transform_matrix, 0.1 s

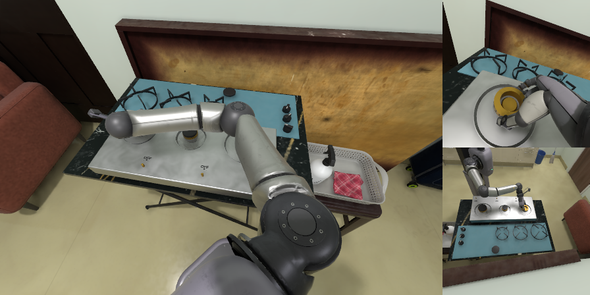R 631 -91 821, 47 22 -85, 42 -91 -1, 43, tips 12 2 104, 12 78 105, 5 38 52, -8 36 47. Base. Head -40 55. Camera 107 -48 1294, 44 -37 -82, -64 -77 0
matrix: 0.776 0.421 0.470 0.631 0.357 -0.907 0.224 -0.091 0.521 -0.006 -0.854 0.821; gripper: 0.043; thumb: 0.012 0.002 0.104; index: 0.012 0.078 0.105; middle: 0.005 0.038 0.052; ring: -0.008 0.036 0.047
base: 0.000 0.000 0.000
head: -0.698 0.960

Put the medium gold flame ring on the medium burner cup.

matrix: 0.776 0.421 0.469 0.631 0.357 -0.907 0.224 -0.091 0.520 -0.007 -0.854 0.823; gripper: 0.048; thumb: 0.013 -0.002 0.104; index: 0.012 0.082 0.105
head: -0.696 0.960
